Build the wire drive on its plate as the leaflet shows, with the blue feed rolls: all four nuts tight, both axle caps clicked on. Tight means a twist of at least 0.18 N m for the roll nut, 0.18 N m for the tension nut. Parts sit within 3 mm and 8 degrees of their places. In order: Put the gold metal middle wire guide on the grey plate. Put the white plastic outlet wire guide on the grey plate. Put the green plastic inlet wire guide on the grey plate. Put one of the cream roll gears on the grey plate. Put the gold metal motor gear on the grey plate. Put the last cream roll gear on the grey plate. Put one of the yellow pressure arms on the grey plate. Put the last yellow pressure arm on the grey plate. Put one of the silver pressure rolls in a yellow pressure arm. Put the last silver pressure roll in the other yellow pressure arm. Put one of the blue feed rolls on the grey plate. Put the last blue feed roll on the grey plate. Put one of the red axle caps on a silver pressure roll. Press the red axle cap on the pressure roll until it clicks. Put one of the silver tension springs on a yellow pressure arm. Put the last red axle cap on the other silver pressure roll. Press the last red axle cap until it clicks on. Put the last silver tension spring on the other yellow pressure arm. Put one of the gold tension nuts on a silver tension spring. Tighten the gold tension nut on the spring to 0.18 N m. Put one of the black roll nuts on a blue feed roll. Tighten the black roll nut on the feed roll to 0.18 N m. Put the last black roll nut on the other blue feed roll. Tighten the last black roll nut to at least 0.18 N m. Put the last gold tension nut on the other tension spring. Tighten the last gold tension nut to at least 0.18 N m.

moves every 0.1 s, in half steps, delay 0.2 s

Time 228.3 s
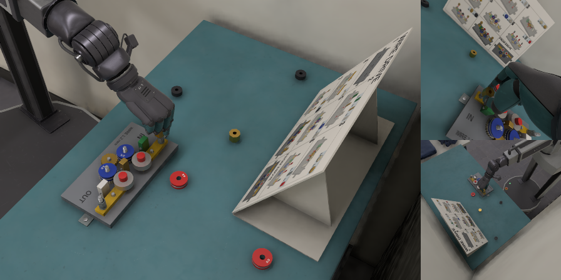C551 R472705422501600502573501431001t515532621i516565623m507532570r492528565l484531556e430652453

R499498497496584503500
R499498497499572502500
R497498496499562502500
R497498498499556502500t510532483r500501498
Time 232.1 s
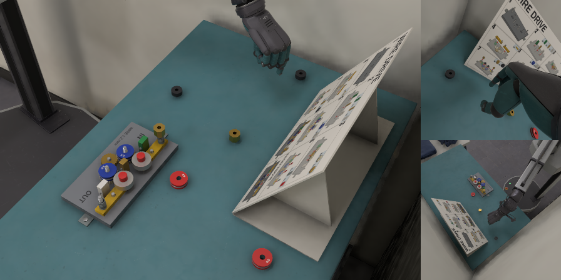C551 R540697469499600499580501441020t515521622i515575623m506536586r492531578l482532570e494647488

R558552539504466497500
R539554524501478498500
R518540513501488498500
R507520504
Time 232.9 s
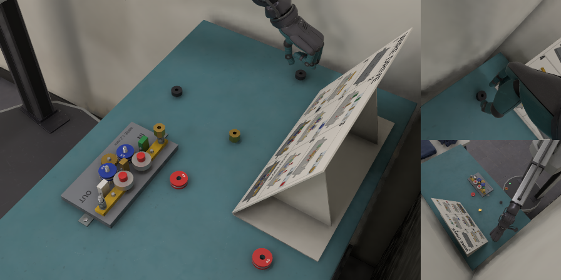C551 R557710480499600500595501470020t515521622i515575623m506536586r492531578l482532570e505657489

hold
R499510497
R501522498500502500500
R501532498
R500536500t500501500
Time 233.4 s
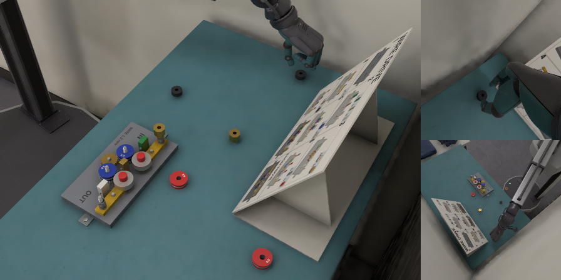C551 R557713480499600500595501469020t515521622i515575623m506536586r492531578l482532570e506659489

R498528499t500505500i500496500
R498516499t500508500i500493500
R499506497t500511500i500490500
Rt500511500i501490499
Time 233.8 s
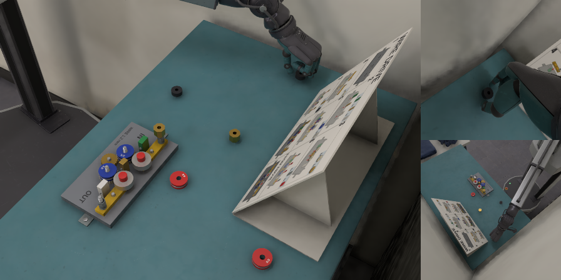C551 R557718480499600500595501469012t515526622i515570623m506536586r492531578l482532570e506664490

Rt500502500i500496500
Rt501503498i501496499m500499499r500500499l501500500
Rt501508496i501491498m500498496r500499496l501499496
Rt501511496i501489498l502499496
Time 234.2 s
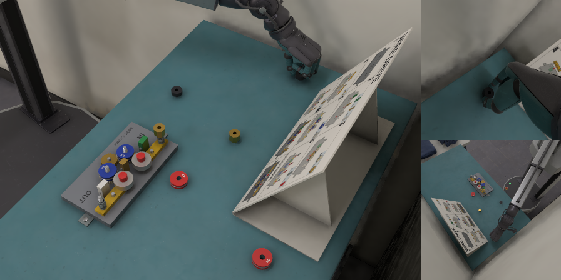C551 R557718480499600500595501469007t515529622i515567623m506536586r492531577l482532570e506665490

Ri501490498m500498496r500499496
Rm500498496r500499496l502500496
R499496497i501489498m500498496r500499496l501499496
R496490495m500499496r500499496
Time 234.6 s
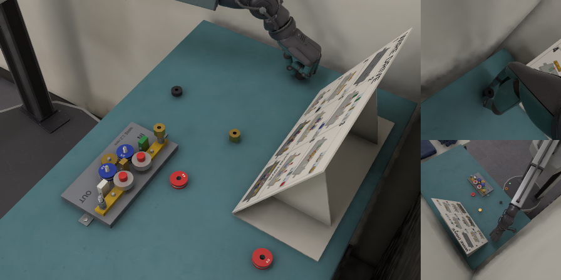C551 R557718480499600500595501469005t515530621i515566623m506534581r492530573l483531564e506665490

R487478490500496500500m500499496r500499496l501499496
R469450478500488500500m501499496r500499496l501500496
R446422461500480500500m501499496r500499496
R422412443502470501500m500499496r500499496l500500498
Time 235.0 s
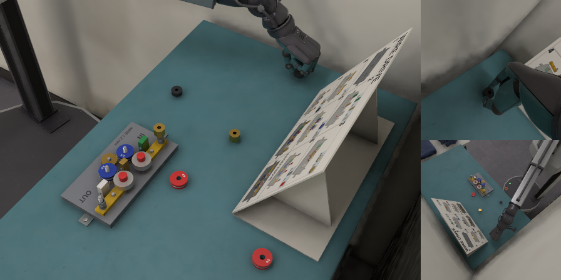C551 R554713478499600499596501472004t515529621i515566623m507532577r492529569l484530560e502660487

R407418429502462501500
R397442422500456500500m500500497r500500497l500501499
R392470419500454500500
R391488416502456501500
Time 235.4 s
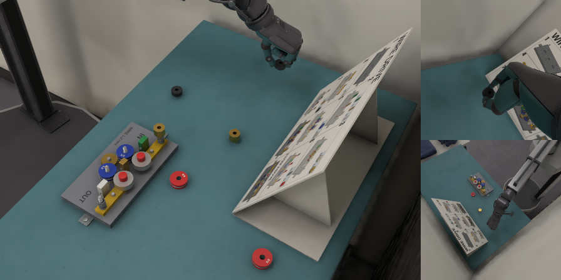C551 R533696463500600499600500502004t515529621i515566623m507532573r492528566l483531557e485646470

R391498416502456501500m500501498r499501498
R392500419502456501500
R392502419501456503500
R390502418501454503500
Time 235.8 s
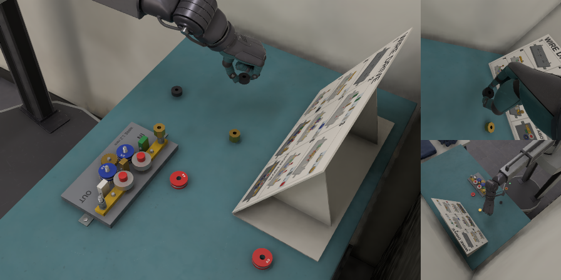C551 R510695447501600499594500533005t515529621i515566623m507533570r492529565l483531557e466645449

R388502417501454503500
R390500418501454503500
R391502416501454503500
R393502417501456503500
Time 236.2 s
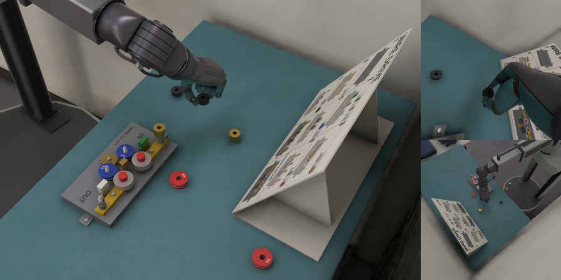C551 R490695432501600499581500559005t515529621i515566623m507533570r492529565l483531557e450645429

R392502419501456503500
R392502419501454503500
R392502419501454503500
R401504426501460503500
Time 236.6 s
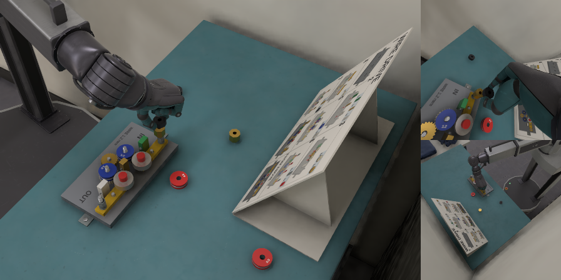C551 R468696416501600499558500582005t515529621i515566623m507533570r492529565l483531557e438645410

R414510436500464504500
R434528449500472504500
R454542463500480504500
R473538478501488503500
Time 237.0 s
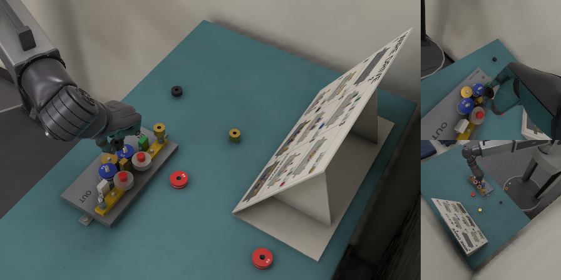C551 R450698403501600499535500594005t515529621i515566623m507533570r492529565l483531557e429647396

R488524489
hold
R498504499499500502500
hold
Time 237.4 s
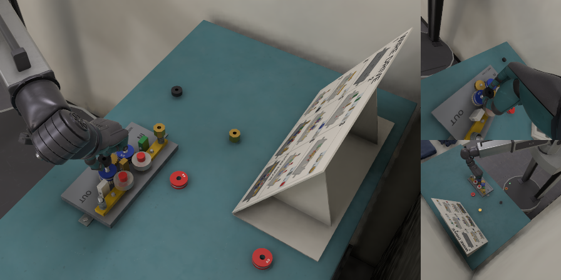C551 R446703400501600500530500595005t515529621i515566623m507533570r492529565l483531557e427652393

hold
R501500498
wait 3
R501502498
R501506498500502500500
R501508498
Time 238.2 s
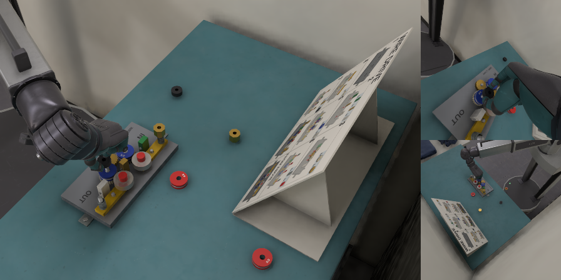C551 R446704400500600499530501595005t515529621i515566623m507533570r492529565l483531557e427652393

R501510498
R501510498
R501510498
R500512500
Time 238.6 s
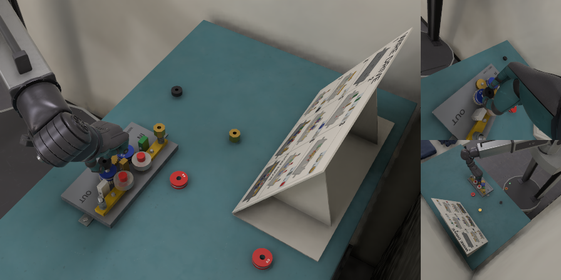C551 R446706400500600499531501595005t515530621i515566623m507533570r492529565l483531557e427654393

R498512499
hold
hold
hold
